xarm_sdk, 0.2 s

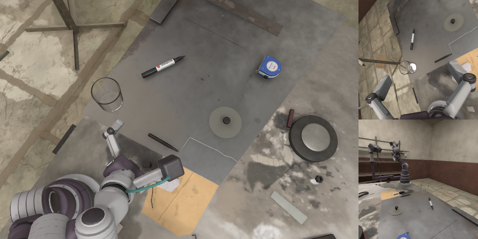R 191 -122 337, 67 18 -72, -15 -92 -37, 92. Camera 127 -210 801, 28 11 -95, 50 -87 4
arm.set_servo_cartesian([190.8, -121.9, 337.1, -152.6, -36.2, -26.0])
arm.set_gripper_position(850)

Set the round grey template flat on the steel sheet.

arm.set_servo_cartesian([191.3, -122.4, 337.1, -153.2, -36.4, -25.4])
